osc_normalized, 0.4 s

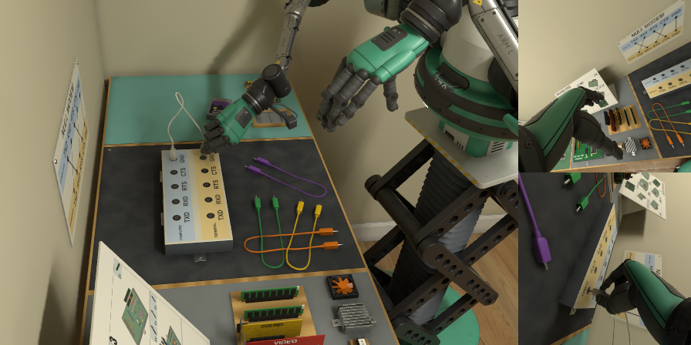R 540 -228 892, 64 -41 -65, 52 85 -2, 1, tips 16 35 124, 16 56 126, 7 45 63, -10 43 55, -22 42 50. L 429 169 1215, 0 0 -100, -100 0 0, 96, tips 15 12 123, 21 -106 124, 4 -106 125, -13 -107 122, -28 -104 102. Base. Camera 842 733 1629, -33 -71 -63, -93 37 7

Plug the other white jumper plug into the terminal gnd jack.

[-0.001, -0.005, -0.008, 0.000, 0.000, 0.000, 1.00, 0.003, 0.018, -0.008, 0.005, -0.022, -0.008, 0.000, 0.000, 0.000, 0.000, 0.000, 0.000, 0.000, 0.000, 0.000, 0.000, 0.000, 0.000, 0.000, 0.000, 0.000, -1.00, 0.000, 0.000, 0.000, 0.000, 0.000, 0.000, 0.000, 0.000, 0.000, 0.000, 0.000, 0.000, 0.000, 0.000, 0.000, 0.000, 0.000, 0.000]
